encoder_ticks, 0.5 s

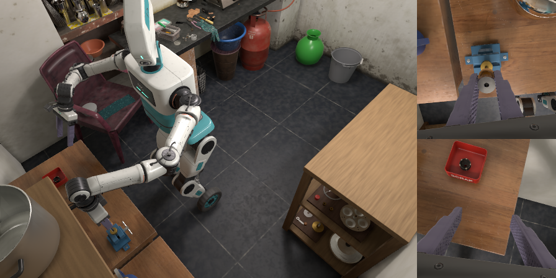R joints 72 39 -58 110 60 -97 -130, 539 -158 976, 45 7 -89, 17 -99 0, 82. L joints 96 40 -74 52 -99 108 16, 582 390 1023, 0 0 -100, 9 -100 0, 26. Torso joints 334. Base. Camera 516 990 2040, -36 -50 -79, -77 64 -5
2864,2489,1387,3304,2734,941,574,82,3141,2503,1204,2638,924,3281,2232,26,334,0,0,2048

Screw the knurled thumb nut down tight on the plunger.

2864,2488,1387,3304,2733,941,574,82,3149,2507,1183,2641,939,3272,1489,0,334,0,0,2048
